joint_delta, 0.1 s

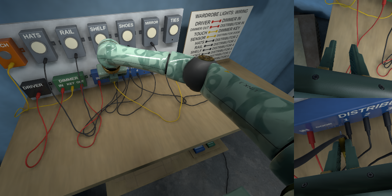R joints 89 9 -82 62 80 -86 82, 685 -50 86, 50 1 -86, -1 -100 -2, 10. L joints 137 67 -122 122 102 -81 79, 507 320 203, 52 1 -85, 0 -100 -1, 27. Torso joints 312. Base. Head -20 45. Camera 153 -27 470, 66 -24 -71, -34 -94 0

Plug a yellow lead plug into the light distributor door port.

R495478498472492510494490 L499501500499500501498500 B500500500
